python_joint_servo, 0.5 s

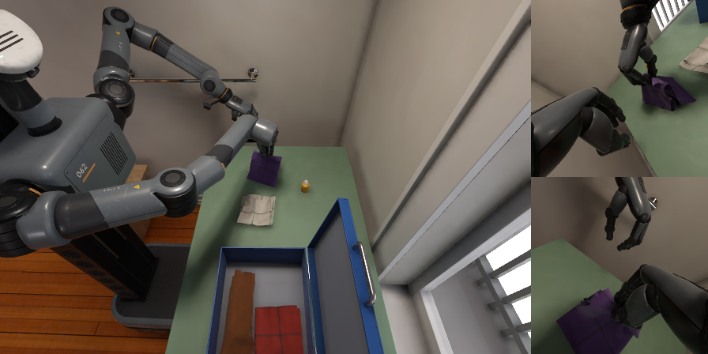R joints 88 -2 -79 54 100 -47 -23, 529 294 104, 0 0 -100, 2 100 0, 0, tips 16 33 123, 24 49 124, 6 51 124, -13 48 121. L joints 58 125 -93 119 -64 11 159, 449 418 142, 12 4 -99, -98 16 -12, 22, tips 17 -27 123, 25 -66 125, 6 -66 125, -14 -66 121. Torso joints 619. Base. Camera 585 -450 825, -5 65 -76, 100 5 -2
right.servo_j([1.531, -0.027, -1.370, 0.944, 1.752, -0.823, -0.407])
right.gripper.move(0.000)
right.move_thumb(0.016, 0.033, 0.123)
right.move_index(0.024, 0.049, 0.124)
right.move_middle(0.006, 0.051, 0.124)
right.move_ring(-0.013, 0.048, 0.121)
left.servo_j([1.018, 2.179, -1.615, 2.075, -1.116, 0.194, 2.776])
left.gripper.move(0.022)
left.move_thumb(0.017, -0.027, 0.123)
left.move_index(0.025, -0.066, 0.125)
left.move_middle(0.006, -0.066, 0.125)
left.move_ring(-0.014, -0.066, 0.121)
torso.move(0.619)
base.move(0.000, 0.000, 0.000)

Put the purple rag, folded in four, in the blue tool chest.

right.servo_j([1.590, 0.018, -1.357, 0.998, 1.791, -0.852, -0.385])
right.move_thumb(0.018, 0.051, 0.117)
right.move_index(0.023, 0.040, 0.121)
right.move_middle(0.006, 0.046, 0.122)
right.move_ring(-0.012, 0.048, 0.121)
left.servo_j([1.020, 2.182, -1.615, 2.077, -1.115, 0.196, 2.775])
left.gripper.move(0.023)
left.move_thumb(0.017, -0.027, 0.124)
left.move_index(0.025, -0.067, 0.124)
torso.move(0.618)
